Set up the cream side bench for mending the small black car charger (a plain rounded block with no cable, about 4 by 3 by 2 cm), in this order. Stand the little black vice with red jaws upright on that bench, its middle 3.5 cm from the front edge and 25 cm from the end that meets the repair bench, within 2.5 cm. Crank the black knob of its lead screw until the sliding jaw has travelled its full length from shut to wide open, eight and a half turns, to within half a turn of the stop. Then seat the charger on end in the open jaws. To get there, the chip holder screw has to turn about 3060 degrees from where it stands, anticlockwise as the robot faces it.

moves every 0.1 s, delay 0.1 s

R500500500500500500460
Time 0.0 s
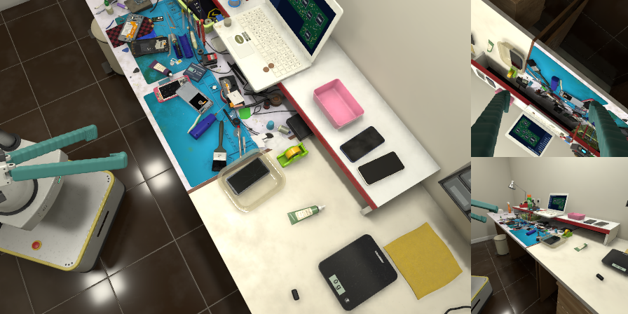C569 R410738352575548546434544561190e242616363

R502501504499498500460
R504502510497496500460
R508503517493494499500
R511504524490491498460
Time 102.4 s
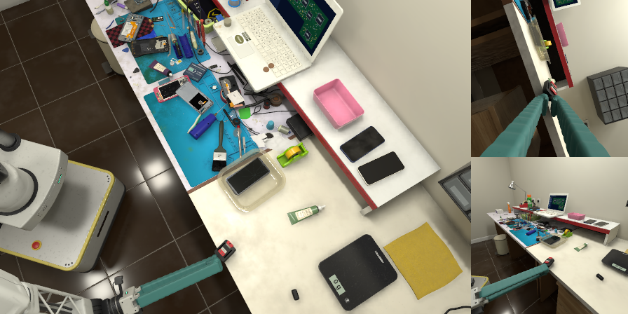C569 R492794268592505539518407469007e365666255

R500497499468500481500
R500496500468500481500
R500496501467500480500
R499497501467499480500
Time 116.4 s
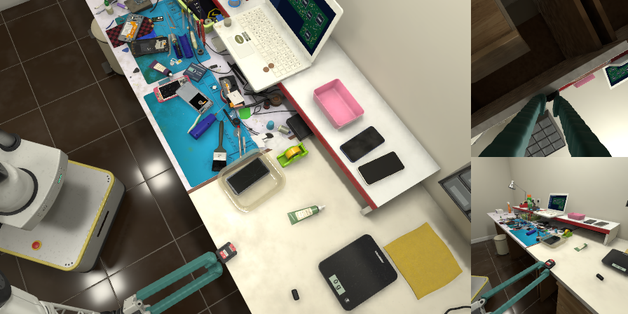C569 R491792268587491549457435563018e371679245

R501503499532500523500
R501503499531500522500
R501503500531500522500
R500503500531500522500
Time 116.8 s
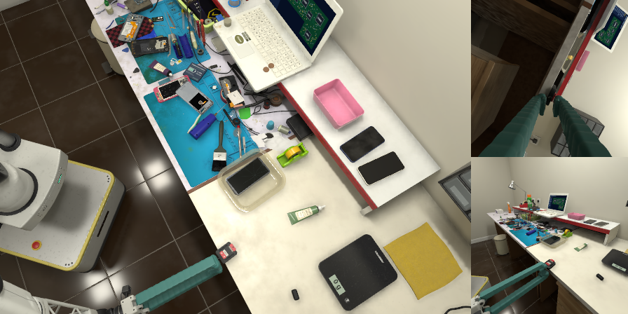C569 R491793267589496546485404522018e369675247

R499503500531500522500
R499502501531500522500
R500502501530500522500
R500503501530500521500
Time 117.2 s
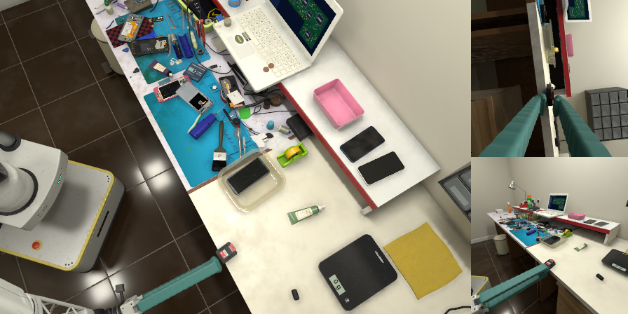C569 R491794268589503546517405475018e366670250

R499503501530500521500
R498502502530499522500
R498501502530499522500
R499501502531500521500
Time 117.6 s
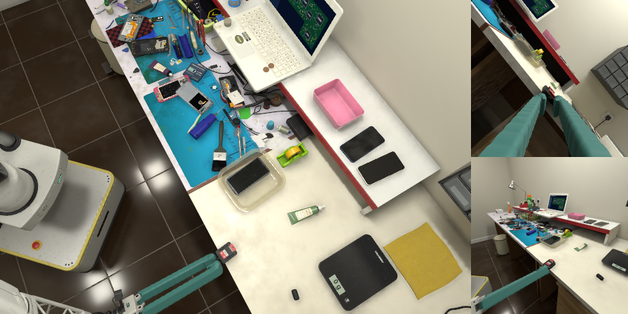C569 R491796268586509550543435437018e364668252

R499501503531500521500
R498501502530500522500
R498500502530499522500
R498499503531500521500
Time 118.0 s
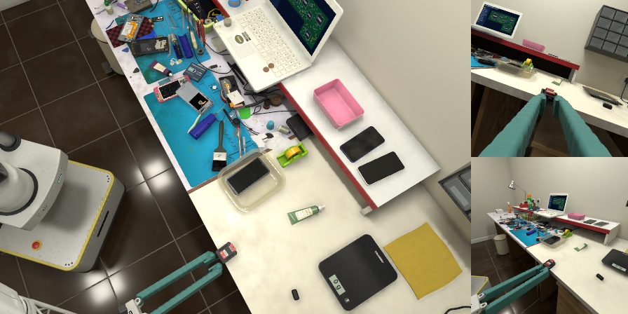C569 R490796269583512555556486418018e363668251

R499500503531500521500
R498498503531500521500
R498498502531499521500
R498498502531499522500
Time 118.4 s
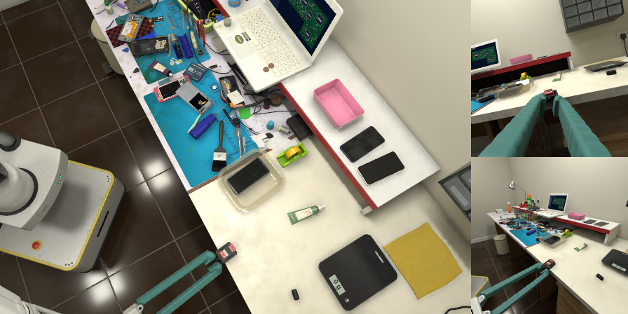C569 R489796270579511560551541425018e364670249

R499499502532500522500
R499497502533500523500
R499497502534500523500
R499496501534500523500
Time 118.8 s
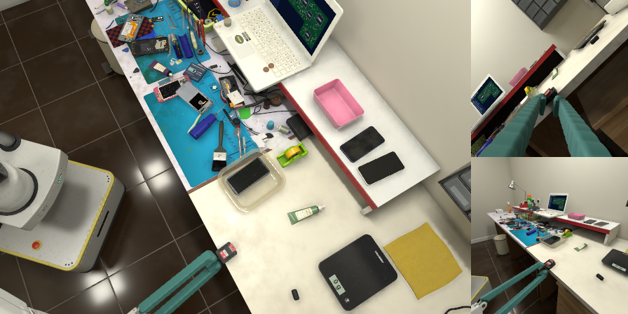C569 R489795271576507565529585456018e366674246

R500497501535500523500
R500496500535500523500
R501497500535500523500
R501497500535499524500
